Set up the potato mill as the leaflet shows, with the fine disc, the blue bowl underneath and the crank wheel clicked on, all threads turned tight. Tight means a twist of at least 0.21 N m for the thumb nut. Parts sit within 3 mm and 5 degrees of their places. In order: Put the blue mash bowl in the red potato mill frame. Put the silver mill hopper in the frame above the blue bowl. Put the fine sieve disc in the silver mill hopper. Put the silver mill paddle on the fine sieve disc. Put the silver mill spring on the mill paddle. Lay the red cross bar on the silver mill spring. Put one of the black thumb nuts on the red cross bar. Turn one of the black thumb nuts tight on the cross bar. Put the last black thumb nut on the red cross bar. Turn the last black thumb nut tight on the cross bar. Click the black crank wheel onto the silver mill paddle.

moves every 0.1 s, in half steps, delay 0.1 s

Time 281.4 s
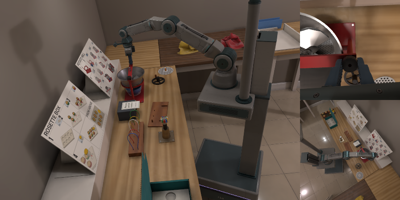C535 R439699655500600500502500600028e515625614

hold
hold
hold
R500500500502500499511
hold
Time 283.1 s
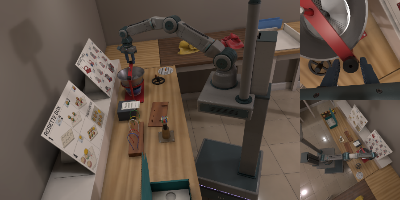C535 R439699654500600501409500542039e518626619

R499500498500380500500
R500500500500380500500
R502500499500378500500
R502500499499380498500e510510524
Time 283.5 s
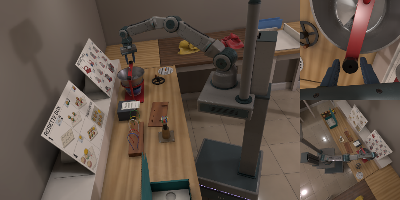C535 R438699654500600501409500459039e519626622

R500500500499380498500
R501500502499380498500
R500500500500380500500
R499500498500380500500
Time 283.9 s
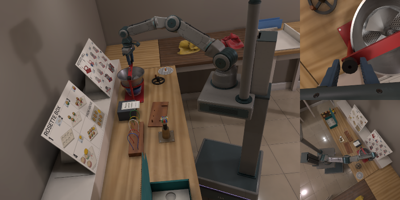C535 R439699654500600500472500404039e521628626

R499500498500380500500
R500500500499380498500
R500500500499380498500
R500500500500380500500e507514519
